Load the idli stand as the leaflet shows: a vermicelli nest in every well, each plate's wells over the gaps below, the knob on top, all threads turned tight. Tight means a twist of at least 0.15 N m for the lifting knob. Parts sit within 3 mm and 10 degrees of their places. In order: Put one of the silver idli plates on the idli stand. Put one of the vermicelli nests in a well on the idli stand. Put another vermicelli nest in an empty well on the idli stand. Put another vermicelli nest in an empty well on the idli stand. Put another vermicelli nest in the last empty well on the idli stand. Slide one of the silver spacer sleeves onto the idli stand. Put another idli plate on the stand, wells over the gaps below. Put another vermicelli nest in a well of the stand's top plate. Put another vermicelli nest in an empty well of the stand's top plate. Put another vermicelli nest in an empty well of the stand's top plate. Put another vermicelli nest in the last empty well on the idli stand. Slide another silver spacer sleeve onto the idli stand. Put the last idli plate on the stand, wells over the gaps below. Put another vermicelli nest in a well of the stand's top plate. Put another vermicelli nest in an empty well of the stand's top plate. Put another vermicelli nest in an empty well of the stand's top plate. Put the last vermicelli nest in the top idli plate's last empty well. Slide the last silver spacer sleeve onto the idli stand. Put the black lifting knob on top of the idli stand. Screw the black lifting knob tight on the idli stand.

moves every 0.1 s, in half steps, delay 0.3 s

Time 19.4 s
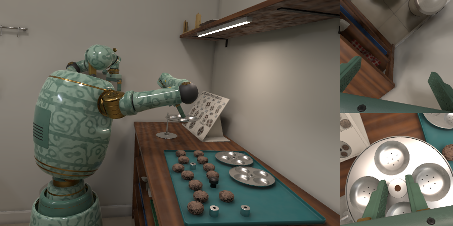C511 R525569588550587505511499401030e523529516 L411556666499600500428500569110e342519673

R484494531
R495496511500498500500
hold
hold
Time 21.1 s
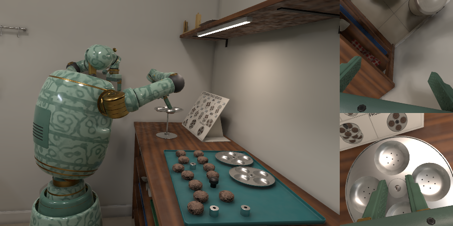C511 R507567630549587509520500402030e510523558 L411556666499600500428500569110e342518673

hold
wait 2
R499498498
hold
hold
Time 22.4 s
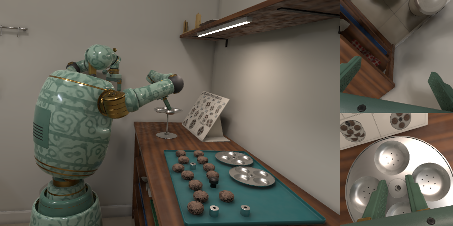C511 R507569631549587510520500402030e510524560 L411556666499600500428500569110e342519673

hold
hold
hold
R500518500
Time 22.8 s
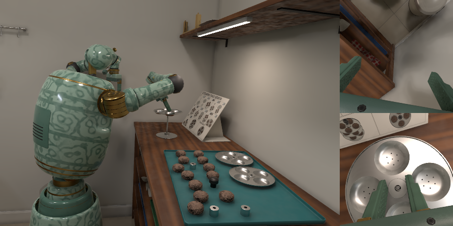C511 R507571631549587510520500402030e509524560 L411556666499600500428500569110e342518673

R500542500
R498558499
R498562499e504528507
R499566498e502522507
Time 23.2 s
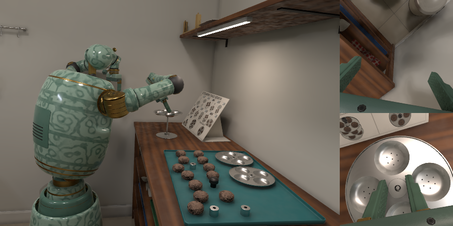C511 R507574631549587510520500402030e510525560 L411556666500600500428500569110e342518673

R499564498
R498558499
R498552499
R498538499
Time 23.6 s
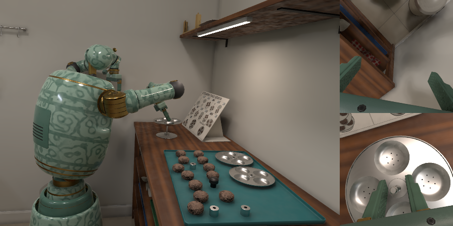C511 R507587631549587510520500402030e511531561 L411556666500600500428500569110e342519673

R499526498e499508504
R499518498e496498505
R498514499e497498503
R498508499
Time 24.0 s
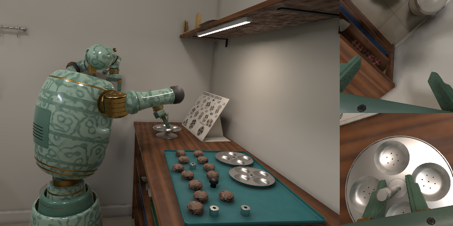C511 R507598631549587510520500402030e512537562 L411556666499600500428500569110e342518673

R499502498
hold
hold
hold
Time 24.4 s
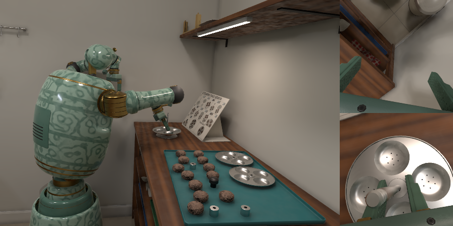C511 R507601631549587510520500402030e511538563 L411556666499600500428500569110e342518673

R498500499
R498504499
R498506499
R498498499
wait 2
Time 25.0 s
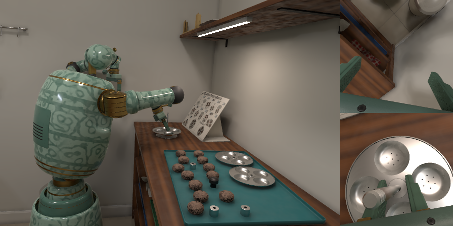C511 R507601631549587510520500402030e511538563 L411556666499600500428500569110e342518673

hold
hold
hold
R499498498500500500512
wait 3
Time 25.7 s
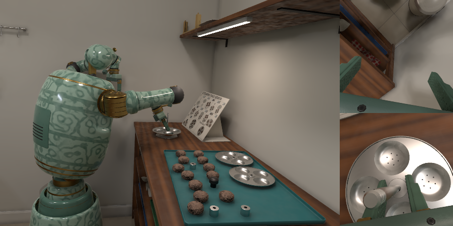C511 R507601631549587510520500402030e511538563 L411556666499600500428500569110e342518673

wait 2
R498488499
R492476498
R471462493
R448452484500502500524
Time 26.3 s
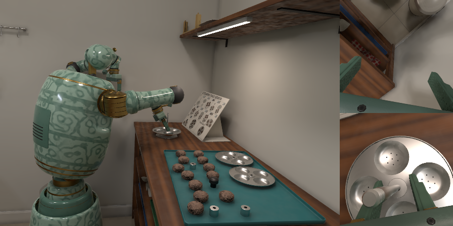C511 R506601631549587510520500402042e511538563 L411556666499600500428500569110e342518673

R447450461499508502500
R463456435499514504500
R496476411498522508500
R522494398497526510500
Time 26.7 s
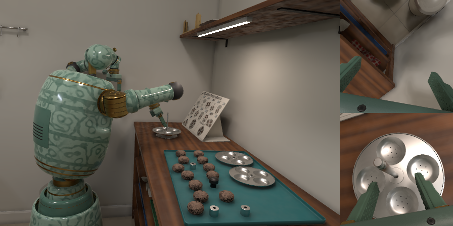C511 R499593628549587510519500402066e510533563 L411556666499600500428500569110e342518673

R536502394499528510500
R537502390499528510500
R537500390499528510500
R537502390500528508500
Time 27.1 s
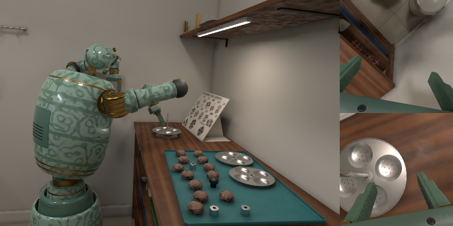C511 R500589610545589502504500400066e515528553 L411556666500600500428500569110e342518673

R537502390500530508500
R537502392500530508500
R537502390499528510500
R537502392501528511500
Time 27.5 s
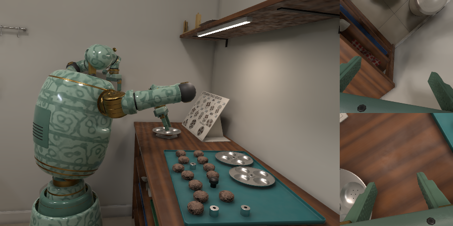C511 R507589587539592495484501401066e522530532 L411556666500600500428500569110e342518673

R537502392502528509500
R537504392502528507500
R535510391502528507500
R533518399502526507500
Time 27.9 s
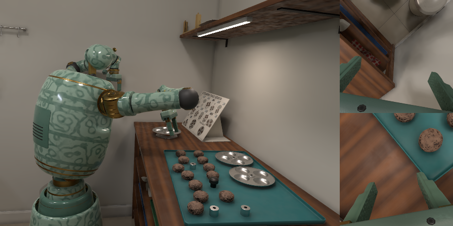C511 R515589565530595489464501407066e523534506 L411556666500600500428500569110e342518673

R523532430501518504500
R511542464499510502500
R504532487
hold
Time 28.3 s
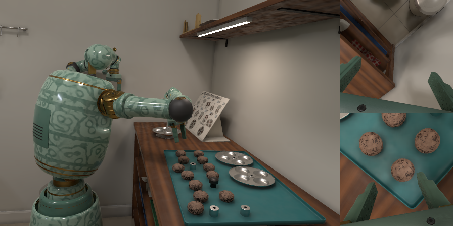C511 R522592544523596487447501415066e515541481 L411556666500600500428500569110e342518673

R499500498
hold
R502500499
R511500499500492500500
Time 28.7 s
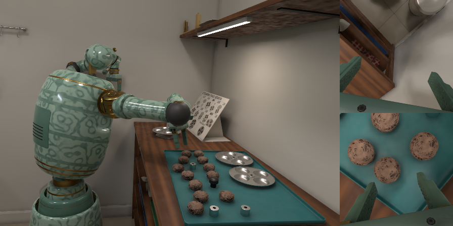C511 R523598541522596486445500416066e513545477 L411556666500600500428500569110e342518673

R519500499500482500500
R525498501500476500500
R529498502500474500500
R527500502500476500500
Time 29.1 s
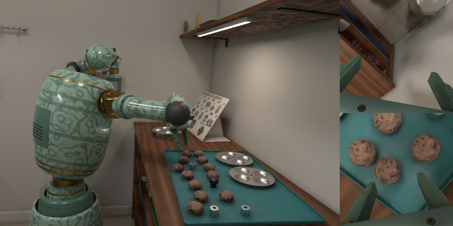C511 R525598541523596486448500414066e513545476 L411556666499600500428500569110e342518673

R521500500500478500500
R513498500
R504498499500496500500
hold
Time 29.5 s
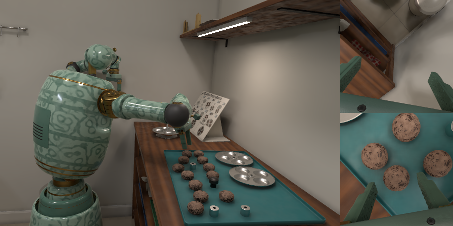C511 R531598541524596490465500406066e511545475 L411556666499600500428500569110e342518673

hold
R498514499
R496528499
R496532499502500501500
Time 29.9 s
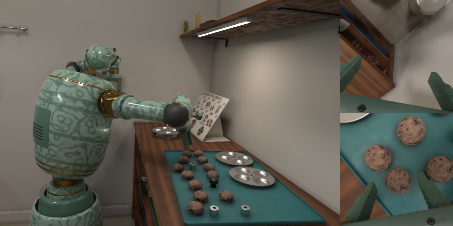C511 R532598541525597491468500405066e511546474 L411556666499600500428500569110e342518673

R498526499
R498524499
R498522499
hold
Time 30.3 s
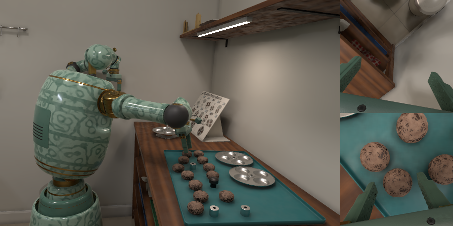C511 R531603541524597492468500405066e511546474 L411556666499600500428500569110e342518673

R500502500
hold
R500500500500500500478
hold
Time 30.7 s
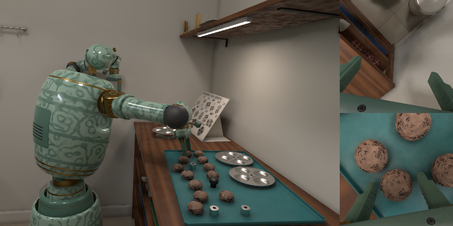C511 R531607541525597492468500405066e511547474 L411556666499600500428500569110e342518673

hold
hold
hold
R499498498500500500496
hold
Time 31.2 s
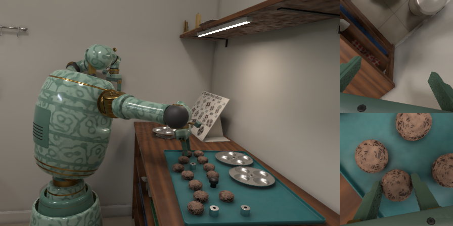C511 R531607541524597492468500405047e511547474 L411556666499600500428500569110e342518673

hold
hold
R499476502
R496450507
R483436528500502500500
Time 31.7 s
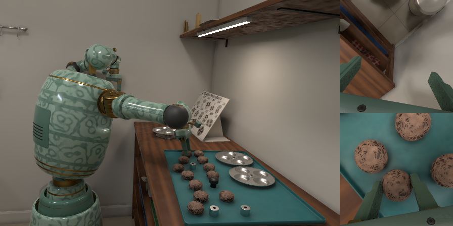C511 R531607541524597492468500405046e511547474 L411556666499600500428500569110e342518673

R466440550e532466552
R453460572498504499500e541458577
R445482584500504500500
R442496589500504500500
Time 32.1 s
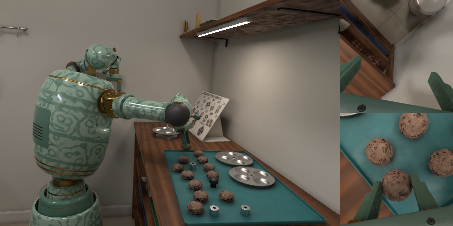C511 R529597545524597492468501405046e512545476 L411556666499600500428500569110e342518673

R443498591502504501500
R445498592502504501500
R447498593501504502500
R452498596501504502500
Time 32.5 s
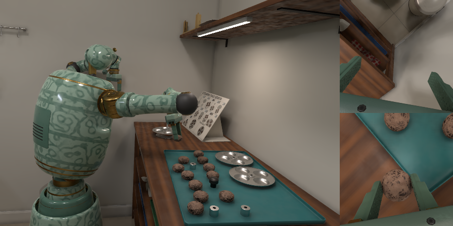C511 R518593563525596490465500406046e521537495 L411556666499600500428499569110e342518673

R455498599502504501500
R460498599502506501500e488494609
R463498602e478490606
R469498601502504501500e471496602
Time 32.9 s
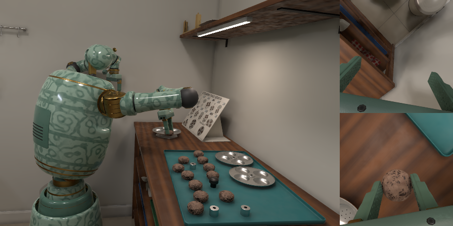C511 R507592583524596489462499408046e524535521 L411556666499600500428499569110e342518673

R473498603502504499500
R474498605502504499500
R479498604502504501500
R481498605502504501500
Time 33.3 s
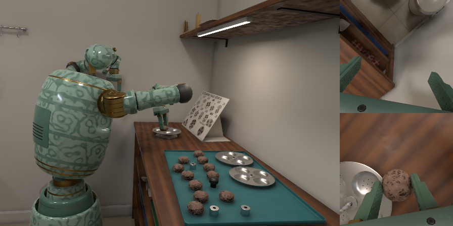C511 R500592604523596488458499409046e520533544 L411556666499600500428499569110e342518673

R482498601502504499500
R485498583502504499500
R488498559
R495500532
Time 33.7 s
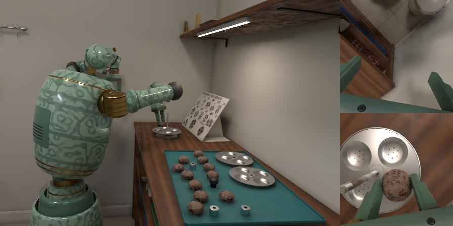C511 R495591626523596487456499410046e509533564 L411556666499600500428499569110e342518673

hold
R502500501
hold
R504500501
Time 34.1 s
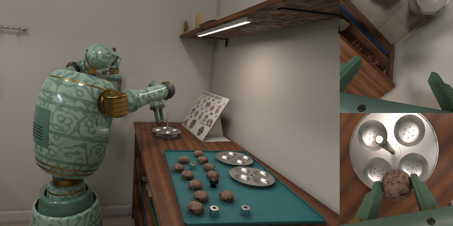C511 R493591637523596487454499411046e500534575 L411556666499600500428500569110e342518673

R518508510
R532516518
R541522523
R541524523
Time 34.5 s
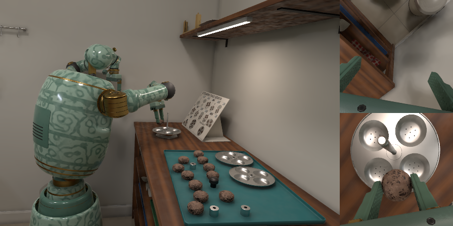C511 R494591638523597488454500411046e500534575 L411556666500600500428500569110e342518673

R527524514502500499500
R512524508
R506524502
R502522501500500500510
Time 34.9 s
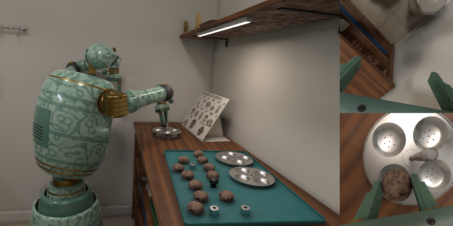C511 R502596642523597487454499411046e498538578 L411556666499600500428500569110e342518673

hold
R498504499
hold
hold
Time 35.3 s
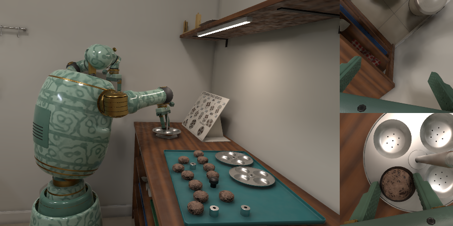C511 R503601643523597488454500411056e498541578 L411556666499600500428500569110e342518673

hold
R501472498
R501442498
R498412499
R499396498
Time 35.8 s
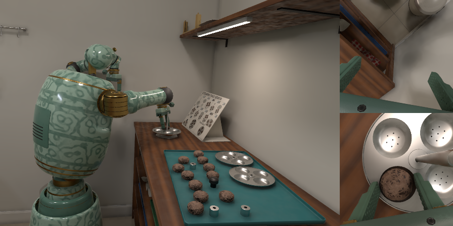C511 R503602643523597488454500411056e498541578 L411556666499600500428500569110e342518673

R501386496
R504394487500498500510
R518428455500490500500
R534472422500484500500
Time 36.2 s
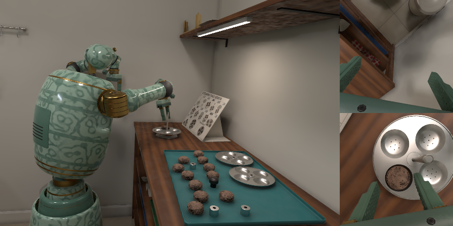C511 R503585643523597488454500411056e496531577 L411556666499600500428500569110e342518673

R544504403500482500500
R546518397498480501500
R544524394498480501500
R544524396498480501500e557520394
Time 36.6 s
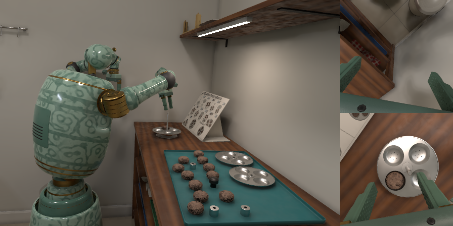C511 R506570634524597490460501408066e502521568 L411556666500600500428500569110e342518673

R544526394499480502500
R544526396500480500500
R544524396498480499500
R544524396498480501500
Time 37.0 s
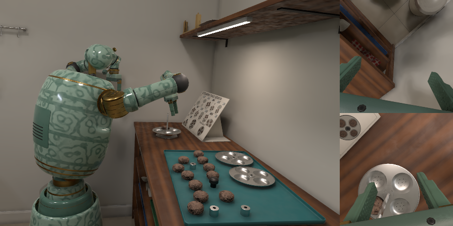C511 R516574613525597494474501403066e516522546 L411556666500600500428500569110e342518673

R544526396498482501500
R544526394498480499500
R544524396498480499500
R543522398499480502500
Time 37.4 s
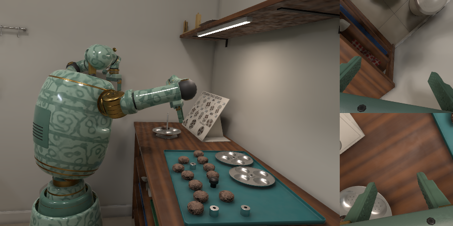C511 R526579591526597498489501401066e522527521 L411556666500600500428500569110e342518673

R543524398499480502500
R543524398498480499500
R542528402498482499500
R538538409498484499500
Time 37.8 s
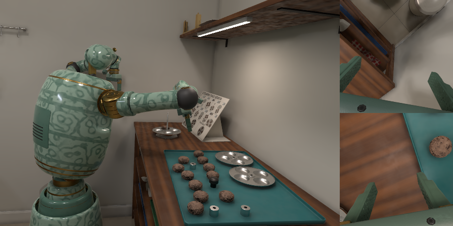C511 R535584570526597502504501400066e521534497 L411556666500600500428500569110e342518673

R525546437500490500500
R512548468500494500500
R503532489
hold
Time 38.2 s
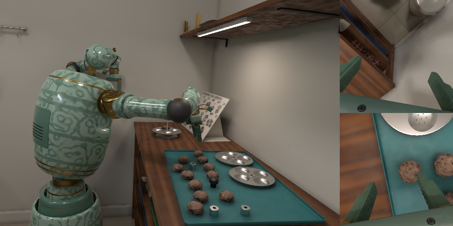C511 R544591549525597505518500402066e513543477 L411556666500600500428500569110e342518673

hold
hold
R501514498
R501528498
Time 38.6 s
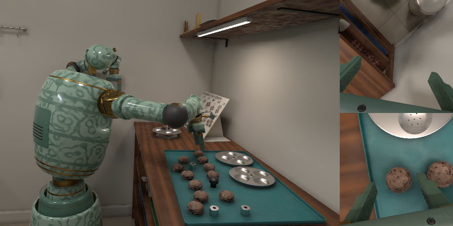C511 R546598545525597505520500402066e510546473 L411556666500600500428500569110e342518673

R501530498
R501526498501500498500
R498524499
R498522499
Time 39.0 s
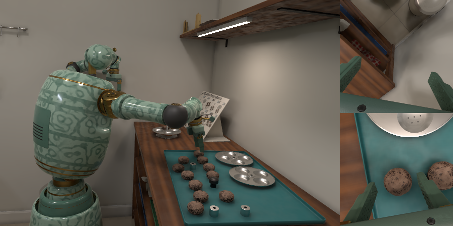C511 R546602544525597505520500402066e510546473 L411556666499600500428500569110e342518673

hold
hold
hold
R498500499500500500477
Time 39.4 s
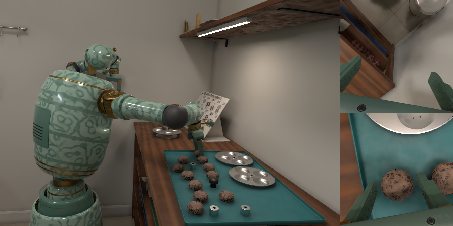C511 R546607544526597505520500402066e510547473 L411556666499600500428500569110e342518673

hold
hold
hold
hold
hold
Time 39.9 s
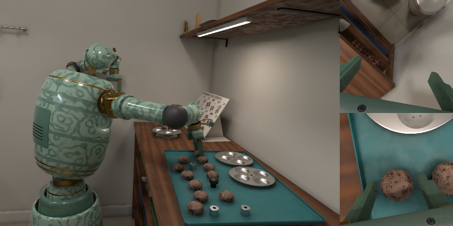C511 R546607544526597505520500402066e510547473 L411556666499600500428500569110e342518673

hold
hold
hold
hold
R500472500500498500500
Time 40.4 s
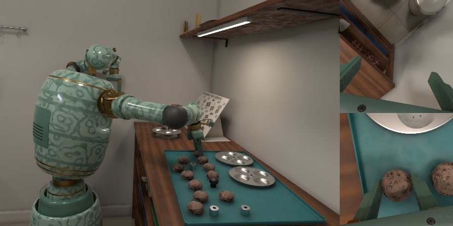C511 R546607544526597505520500402047e510547473 L411556666499600500428500569110e342518673

R498444508500494500500
R488436534500472500500
R476442564500448500500
R468462586499430502500e530468545
R462484597499420502500
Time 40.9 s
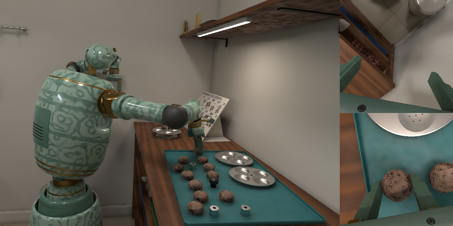C511 R546601545526596506522500402046e510547473 L411556666499600500428500569110e342518673

R461494601500416500500
R459498600502416501500
R461496603504414501500
R461496601501414502500e525476585
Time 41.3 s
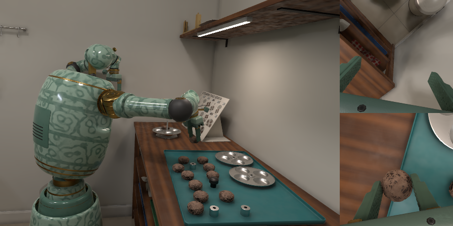C511 R540593562520597516564499423046e516541482 L411556666499600500428500569110e342518673

R461496603502414501500e521476590
R461496603502416501500e516480599
R461498603502416501500
R461496603502414501500
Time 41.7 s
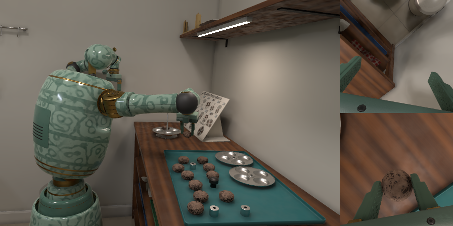C511 R531592583506597524597500476046e522536498 L411556666499600500428499569110e342518673

R463496602502416501500
R463496595502420501500
R471498577502436501500
R479498554502456501500
